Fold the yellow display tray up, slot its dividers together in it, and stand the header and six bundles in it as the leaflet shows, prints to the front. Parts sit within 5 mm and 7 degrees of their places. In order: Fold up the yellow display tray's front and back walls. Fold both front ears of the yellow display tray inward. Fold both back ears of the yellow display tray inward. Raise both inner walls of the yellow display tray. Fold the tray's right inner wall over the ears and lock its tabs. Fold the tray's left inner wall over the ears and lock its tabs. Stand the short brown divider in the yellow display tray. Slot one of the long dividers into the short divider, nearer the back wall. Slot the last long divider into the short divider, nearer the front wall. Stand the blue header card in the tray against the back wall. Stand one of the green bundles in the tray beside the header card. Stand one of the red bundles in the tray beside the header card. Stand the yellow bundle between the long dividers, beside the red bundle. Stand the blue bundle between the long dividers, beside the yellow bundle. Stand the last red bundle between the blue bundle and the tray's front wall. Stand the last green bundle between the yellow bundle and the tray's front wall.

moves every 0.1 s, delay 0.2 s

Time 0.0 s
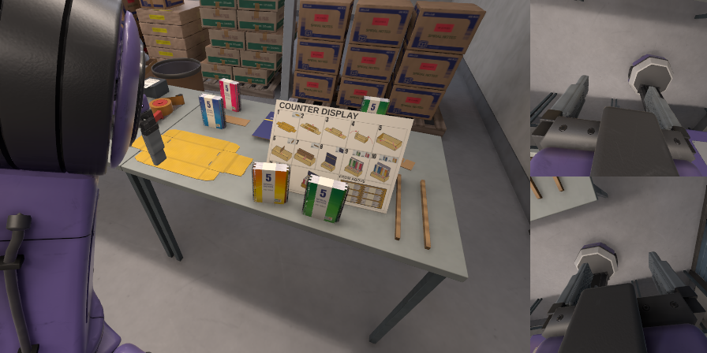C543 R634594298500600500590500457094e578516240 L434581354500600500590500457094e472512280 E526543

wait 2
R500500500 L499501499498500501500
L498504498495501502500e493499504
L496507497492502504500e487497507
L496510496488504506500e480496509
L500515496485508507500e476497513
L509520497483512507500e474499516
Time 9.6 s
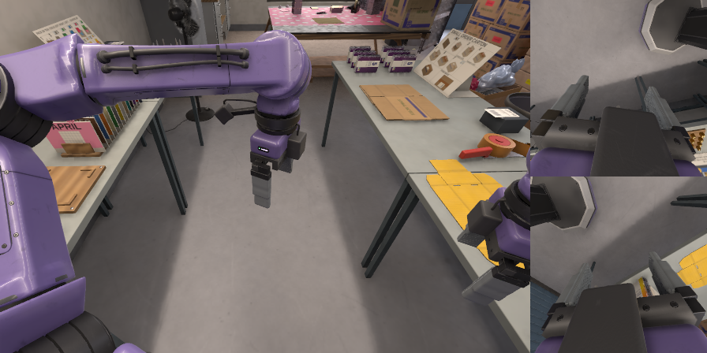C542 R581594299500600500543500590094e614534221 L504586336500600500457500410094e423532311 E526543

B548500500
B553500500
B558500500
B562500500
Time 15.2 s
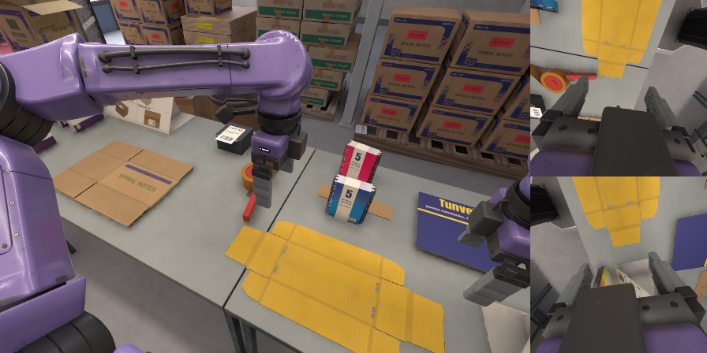C542 R581595299500600500543500590094e614534222 L504586336500600500457500410094e423532312 E526543

hold
hold
hold
R495513511500500500466 L507515491500500500466
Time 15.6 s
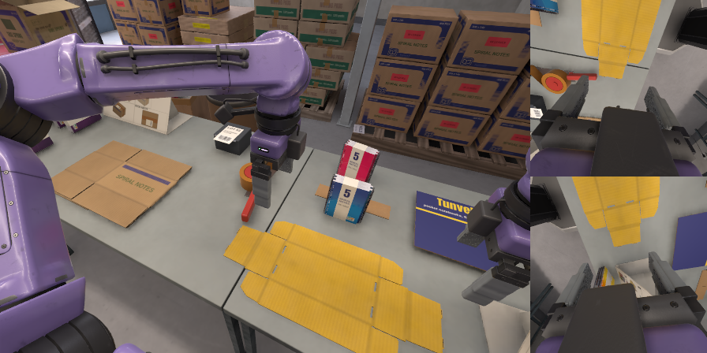C543 R581595299500600500543500590094e614534222 L504586335500600500457500410094e424532312 E526543

R488526523 L514530482501500500500
R482539535499500501500 L521546473
R480546542499499501500 L524554470501500499500e519506512
R479549544499499501500 L526557467501500499500e524508514
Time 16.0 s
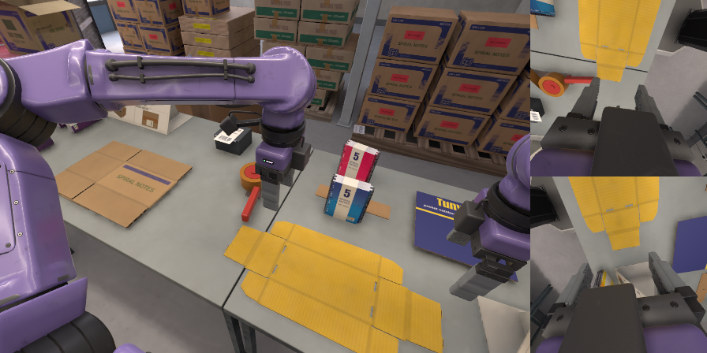C542 R579599303500600500544500590094e613534226 L507591332500600500457500410060e425532313 E526543

R478551545 L526558465e529508514
R477550545500499501500 L526558464502499499500e535507513
R477551545 L526558464
R477551545500500501500e475534549 L527558464501500498500
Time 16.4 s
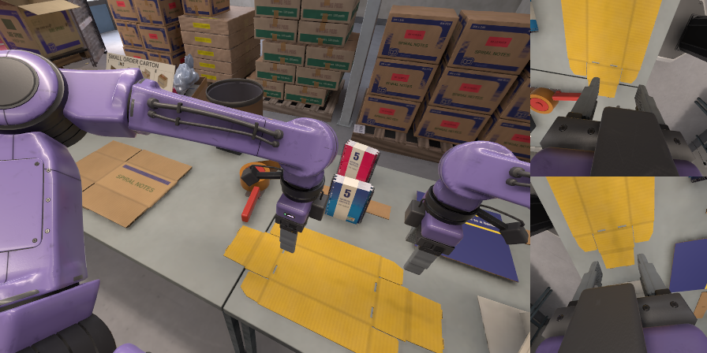C543 R572615317499600497543503590060e608538243 L515610321500600502457502410060e433534317 E526543

R478551545e472538547 L527558465501500498500
R477551545500500501500e469542544 L527558465501500498500
R478550544e465544541 L526558465
R478547542500499501500e463547536 L525555466501500498500
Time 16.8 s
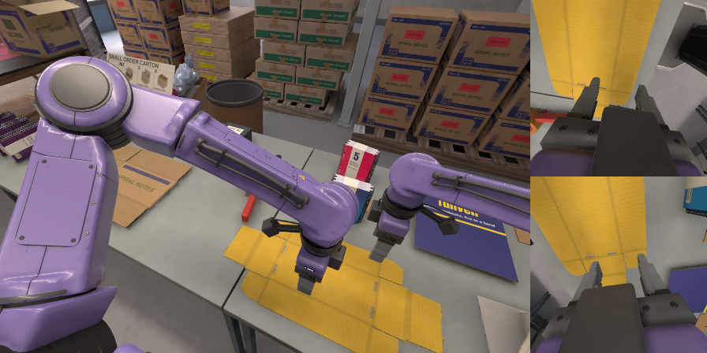C543 R564632332498600496543505590060e599549260 L524629310501600503458503409060e447537321 E526543

R481542537 L522548470
R487528525 L515533480
R493515513501500500500 L508517489501500499500
hold
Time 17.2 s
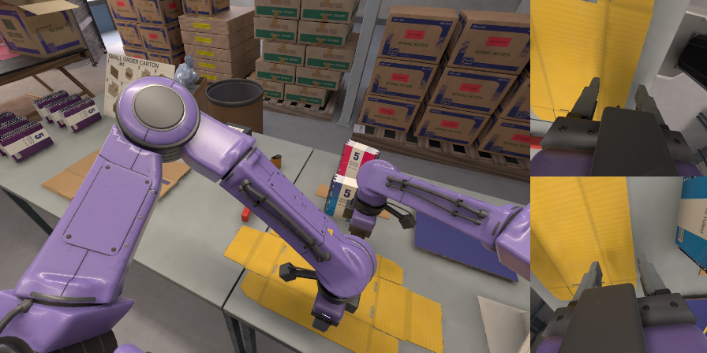C543 R557647345497600494542506591060e587564272 L532647299501600504458505409060e466543321 E526543

hold
hold
hold
R499511500 L500511501
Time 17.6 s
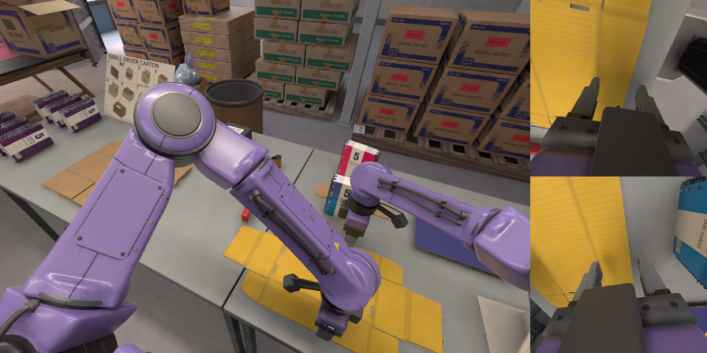C542 R556650347498600495542506591060e584568275 L534650298502600505458506409060e471544321 E526543

R499521499 L500521501e508514504
R499527499 L500527501
R500525500 L500525501
R500519500 L500519501
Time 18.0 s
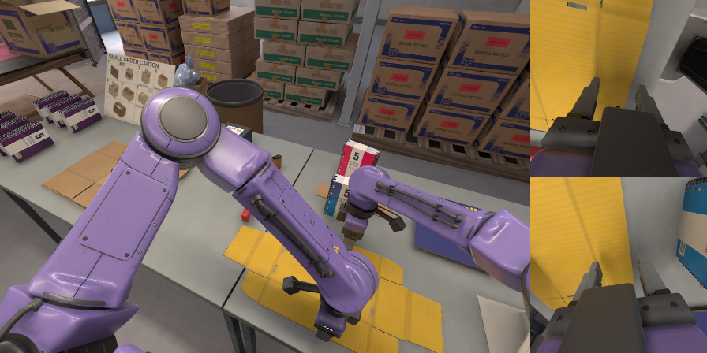C542 R556653347497600495542506591060e583569275 L534654298502600505458506410060e472546321 E526543

R499514499 L500514500
R499508499
L500505499
L500505499500499500500
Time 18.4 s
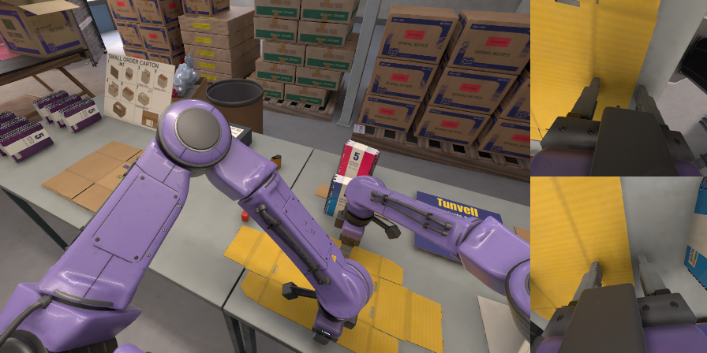C542 R556660347498600495542505591060e582573276 L534659298502600505458506410060e474550322 E526543

hold
hold
hold
R498503497 L501502501498499501500
R497502494 L501501502495499502500
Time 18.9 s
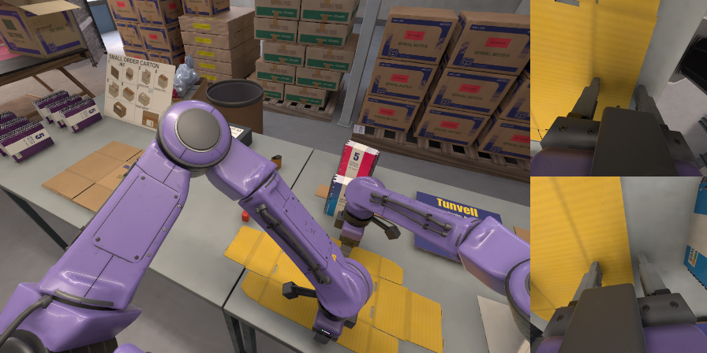C542 R556660347498600496542504591060e582573276 L534660298502600505458505409059e475550322 E526543

R496501492 L501502502495500502500
R496501491 L501505503496500501500
L501506502
R499500497
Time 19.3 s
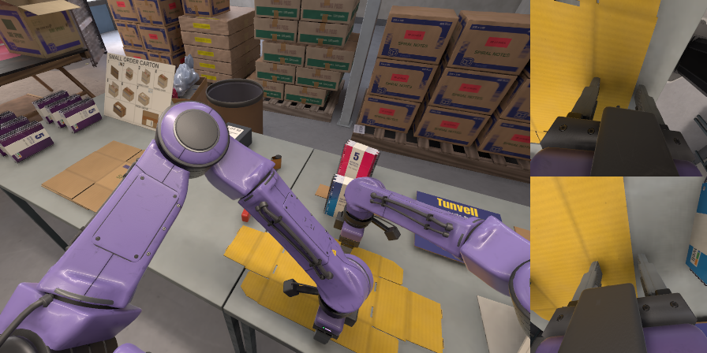C542 R556660346498600496542504591060e583572275 L534659299501600501458501409059e473552323 E526543

R500498498
R500496498
R500493498
R500490498
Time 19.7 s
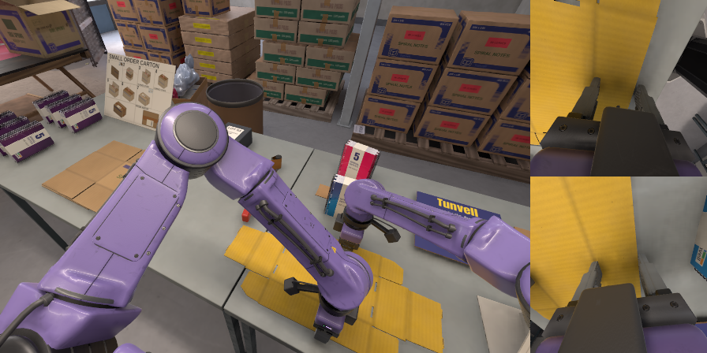C542 R555660345498600496542504591061e584571275 L534659299501600500458500409059e473552324 E526543

R500484497
R499480496 L501506502499500501500
R498475495e506485495
R498473494e506483494
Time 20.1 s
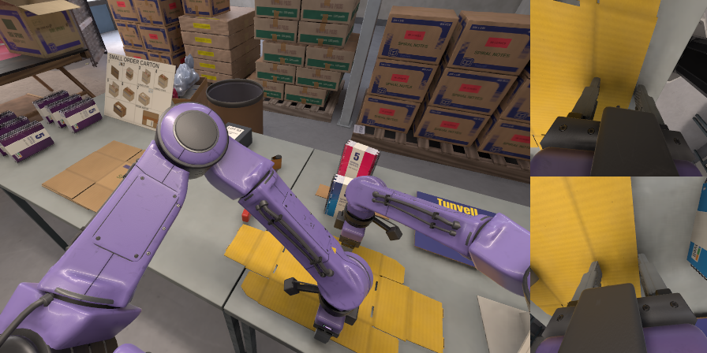C542 R555656345498600496542504591061e584569275 L534659299501600500458500409059e473552323 E526543

R497472492e507482493
R496472491e506481493
R496474490e505481493
R495476490e505483493
